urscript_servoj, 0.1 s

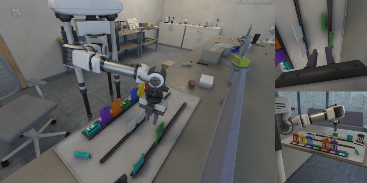R joints 33 103 -98 82 104 -85 104, 822 78 134, -1 0 -100, 84 55 -1, 26. Torso joints 578. Base. Camera 1147 -172 567, -73 39 -56, 46 89 2
servoj([0.5721, 1.7986, -1.7083, 1.4238, 1.8189, -1.4796, 1.8125])
rq_move(195)
set_torso([0.578])
set_base([0.000, 0.000, 0.0000])

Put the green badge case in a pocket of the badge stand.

servoj([0.4600, 1.7601, -1.7328, 1.2708, 1.8027, -1.4827, 1.9099])
